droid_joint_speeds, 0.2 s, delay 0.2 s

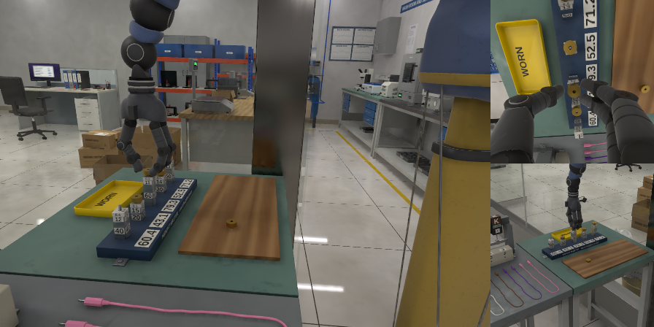R joints 3 113 -114 91 20 21 19, -111 -988 131, 0 -1 -100, 35 94 -1, 27, tips 0 -25 176, 15 24 178, -15 24 178. Torso joints 903. Base. Camera 629 -837 373, -94 12 -31, 12 99 3

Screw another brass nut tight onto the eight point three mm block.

[-0.43, -0.06, 0.19, -0.02, 0.27, -0.06, -1.79, 0.82, 0.000, 0.000, 0.000, 0.000, 0.000, 0.000, 0.000, 0.000, 0.000, 0.000, 0.000, 0.000, 0.00]
